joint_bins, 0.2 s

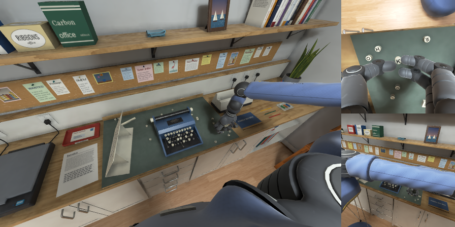R joints 87 84 -109 117 -71 -10 39, 510 -584 64, 0 0 -100, 13 99 0, 6, tips 0 -16 158, 15 15 161, -15 12 159. Torso joints 781. Base. Head -20 45. Camera 131 -38 799, 66 -24 -71, -34 -94 0

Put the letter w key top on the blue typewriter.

139 123 117 134 127 128 94 0 128 128 128 128 128 128 128 128 128 128 128 128 128 128 128
